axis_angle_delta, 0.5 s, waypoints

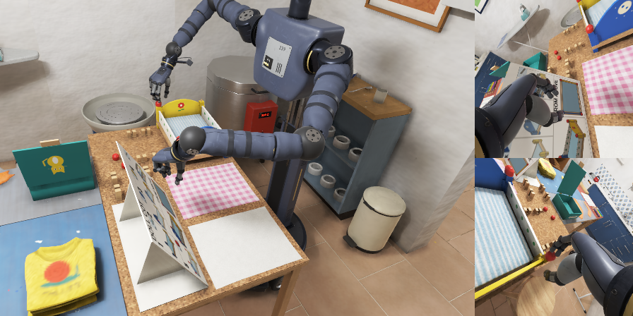R 366 -437 154, 3 0 -100, 90 44 3, 40, tips 15 18 124, 24 75 125, 6 72 122, -10 40 66, -21 39 60. L 609 141 194, 1 0 -100, -20 98 0, 36, tips 15 -21 124, 23 -72 126, 6 -72 125, -10 -40 66, -22 -39 60. Base. Camera 971 860 859, -53 -62 -58, -80 59 11

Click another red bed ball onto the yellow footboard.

right position: -0.4 -0.2 0.8; rotation: -0.01 1.00 0.06 1.5; gripper: 5.2; thumb: 0.0 -0.3 0.0; index: 0.0 0.3 0.0; middle: 0.1 1.4 0.7; ring: 0.0 0.0 0.0; little: 0.0 0.0 0.0
left position: 0.1 -0.2 0.0; rotation: 0.79 0.62 -0.02 0.2; gripper: 3.6; thumb: 0.0 0.1 0.0; index: 0.0 0.0 0.0; ring: 0.0 0.0 -0.1; little: 0.1 0.0 -0.1
